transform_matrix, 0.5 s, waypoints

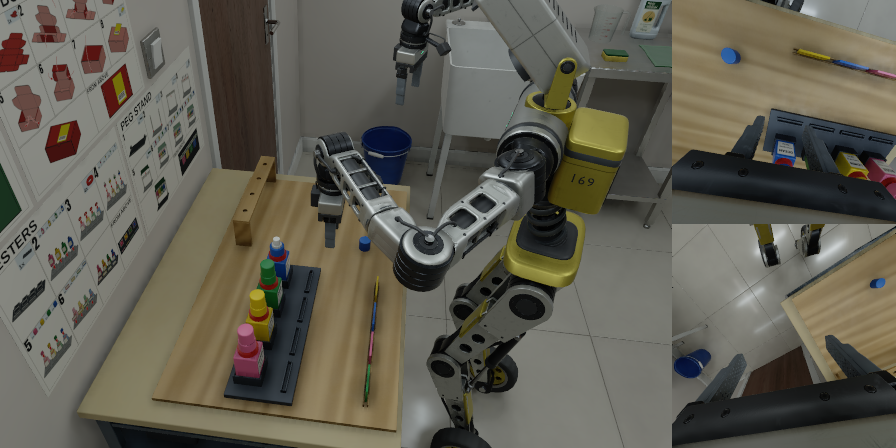R 389 -109 295, 0 0 -100, 0 100 0, 110. L 385 345 157, 1 1 -100, -31 95 1, 53. Base. Camera 19 1125 899, 32 -70 -64, -90 -43 2
right matrix: -1.000 0.000 0.000 0.389 0.000 1.000 0.000 -0.109 0.000 0.000 -1.000 0.295; gripper: 0.110
left matrix: -0.949 -0.314 0.005 0.385 -0.314 0.949 0.009 0.345 -0.008 0.007 -1.000 0.157; gripper: 0.053
base: 0.000 0.000 0.000

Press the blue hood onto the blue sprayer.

left matrix: -0.949 -0.314 0.000 0.361 -0.314 0.949 0.001 0.224 -0.001 0.001 -1.000 0.082
